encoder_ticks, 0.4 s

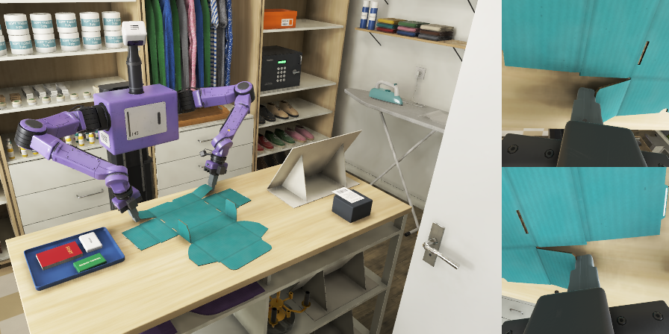R joints 112 62 49 112 -56 -66 53, 449 -232 21, -2 28 -96, 6 -96 -28, 0. L joints 112 52 50 120 -65 -57 77, 423 144 23, 1 -30 -95, 6 -95 30, 0. Torso joints 744. Base. Camera 1768 -795 923, -68 59 -44, 64 77 4
3322,2756,2602,3327,1414,1300,2653,0,3318,2639,2615,3414,1307,1405,2921,0,744,0,0,2048

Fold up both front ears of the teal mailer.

3254,2834,2671,3304,1599,1351,2439,0,3242,2759,2673,3424,1396,1533,2695,0,744,0,0,2048
